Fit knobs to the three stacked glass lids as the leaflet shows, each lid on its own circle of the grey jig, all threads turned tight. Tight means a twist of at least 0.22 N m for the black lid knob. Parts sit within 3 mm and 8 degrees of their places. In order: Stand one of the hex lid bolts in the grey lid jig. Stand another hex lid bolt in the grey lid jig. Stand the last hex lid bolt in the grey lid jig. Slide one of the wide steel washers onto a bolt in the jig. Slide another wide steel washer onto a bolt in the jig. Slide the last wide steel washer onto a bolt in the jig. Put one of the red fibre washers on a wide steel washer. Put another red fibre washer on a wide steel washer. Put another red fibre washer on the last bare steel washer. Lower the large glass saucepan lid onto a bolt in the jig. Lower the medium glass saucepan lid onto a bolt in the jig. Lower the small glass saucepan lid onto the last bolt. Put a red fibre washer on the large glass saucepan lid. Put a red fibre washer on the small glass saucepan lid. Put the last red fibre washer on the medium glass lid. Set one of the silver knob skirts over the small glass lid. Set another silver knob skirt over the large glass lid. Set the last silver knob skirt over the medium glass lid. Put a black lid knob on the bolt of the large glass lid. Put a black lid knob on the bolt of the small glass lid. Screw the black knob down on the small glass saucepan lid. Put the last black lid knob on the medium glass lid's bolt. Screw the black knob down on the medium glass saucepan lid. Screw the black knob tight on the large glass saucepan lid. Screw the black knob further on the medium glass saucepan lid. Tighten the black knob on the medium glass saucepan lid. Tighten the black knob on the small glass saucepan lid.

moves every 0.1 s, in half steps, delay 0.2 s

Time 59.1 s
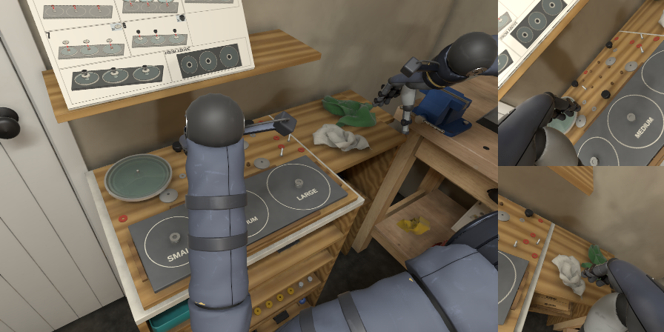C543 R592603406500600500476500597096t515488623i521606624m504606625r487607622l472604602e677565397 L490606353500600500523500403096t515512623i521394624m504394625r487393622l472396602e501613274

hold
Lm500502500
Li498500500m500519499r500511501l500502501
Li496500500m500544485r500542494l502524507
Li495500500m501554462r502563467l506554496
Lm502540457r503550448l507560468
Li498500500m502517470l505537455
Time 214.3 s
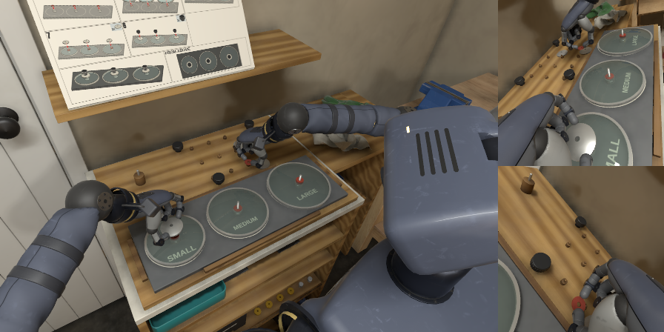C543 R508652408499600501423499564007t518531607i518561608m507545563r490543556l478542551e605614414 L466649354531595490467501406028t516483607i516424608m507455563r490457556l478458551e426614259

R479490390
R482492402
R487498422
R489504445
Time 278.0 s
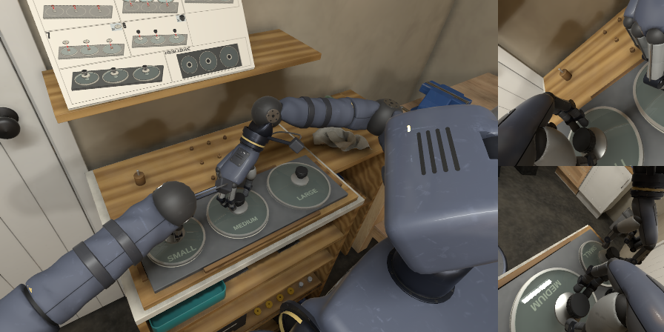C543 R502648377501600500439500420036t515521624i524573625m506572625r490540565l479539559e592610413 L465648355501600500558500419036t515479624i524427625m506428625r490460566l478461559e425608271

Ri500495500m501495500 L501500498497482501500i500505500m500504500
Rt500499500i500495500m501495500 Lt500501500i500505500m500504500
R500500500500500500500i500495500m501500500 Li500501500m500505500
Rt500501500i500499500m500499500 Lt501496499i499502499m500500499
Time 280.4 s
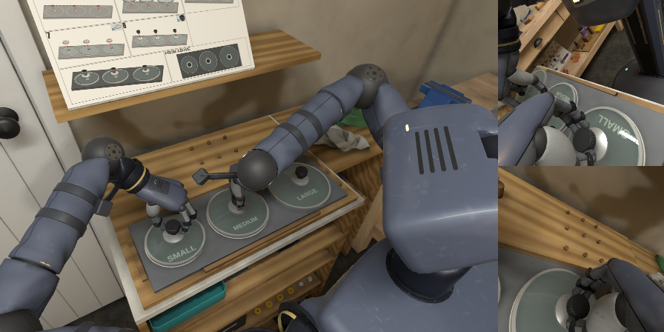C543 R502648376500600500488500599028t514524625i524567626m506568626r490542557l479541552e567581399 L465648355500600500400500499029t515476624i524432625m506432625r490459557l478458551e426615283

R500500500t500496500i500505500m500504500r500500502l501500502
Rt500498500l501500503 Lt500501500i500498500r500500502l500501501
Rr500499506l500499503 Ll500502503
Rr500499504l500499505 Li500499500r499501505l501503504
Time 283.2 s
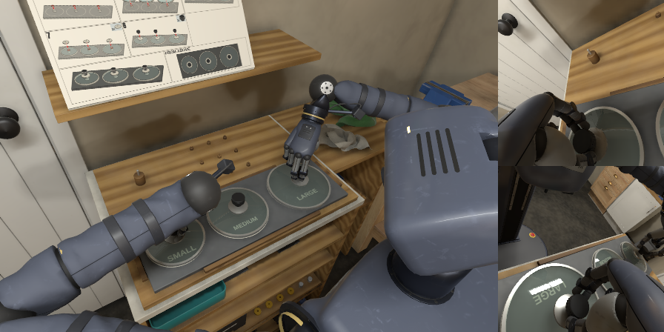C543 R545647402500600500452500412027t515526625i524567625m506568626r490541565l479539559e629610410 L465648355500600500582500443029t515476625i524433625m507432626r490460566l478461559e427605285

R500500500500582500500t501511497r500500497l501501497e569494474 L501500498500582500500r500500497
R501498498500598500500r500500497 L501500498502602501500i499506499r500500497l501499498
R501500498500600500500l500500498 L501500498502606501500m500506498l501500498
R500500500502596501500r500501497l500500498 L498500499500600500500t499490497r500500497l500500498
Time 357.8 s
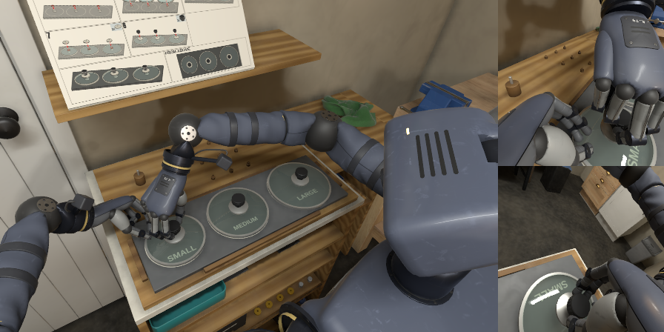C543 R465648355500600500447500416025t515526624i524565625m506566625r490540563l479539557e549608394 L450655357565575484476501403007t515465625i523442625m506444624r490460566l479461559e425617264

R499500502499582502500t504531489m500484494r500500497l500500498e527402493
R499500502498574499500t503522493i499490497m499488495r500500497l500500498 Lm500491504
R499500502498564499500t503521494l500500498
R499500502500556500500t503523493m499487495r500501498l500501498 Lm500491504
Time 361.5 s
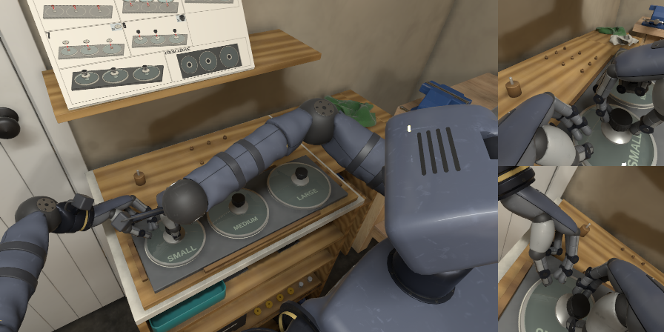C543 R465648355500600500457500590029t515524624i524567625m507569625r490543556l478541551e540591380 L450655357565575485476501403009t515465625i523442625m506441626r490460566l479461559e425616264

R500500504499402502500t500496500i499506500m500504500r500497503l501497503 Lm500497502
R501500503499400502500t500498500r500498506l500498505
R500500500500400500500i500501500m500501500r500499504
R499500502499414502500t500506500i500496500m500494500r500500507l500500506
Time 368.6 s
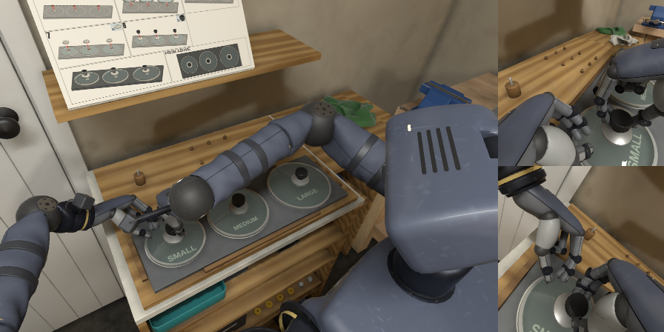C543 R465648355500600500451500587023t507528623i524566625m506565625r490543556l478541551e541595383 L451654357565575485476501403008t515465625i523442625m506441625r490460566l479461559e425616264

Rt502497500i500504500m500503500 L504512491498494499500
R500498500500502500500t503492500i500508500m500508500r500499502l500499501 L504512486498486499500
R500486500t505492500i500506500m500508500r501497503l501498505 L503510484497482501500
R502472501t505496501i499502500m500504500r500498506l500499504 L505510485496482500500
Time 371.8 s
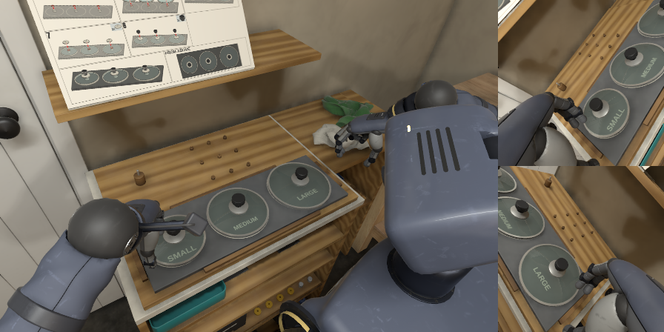C543 R573626394500600500417500556052t515513624i523580625m506580625r490540566l478539560e668608382 L463626329500600500510500401052t515486625i524420625m507419625r490460566l479461559e433608237

hold
hold
hold
hold
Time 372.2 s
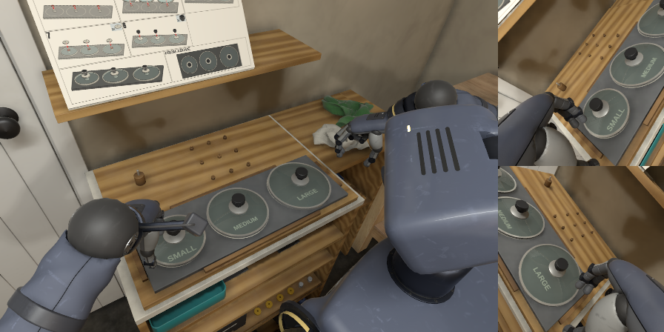C543 R573626394500600500417500557052t515513624i523580625m506580625r490540566l478539560e668608382 L463626329500600500510500401052t515486625i524420625m507419625r490460566l479461559e433608237

done
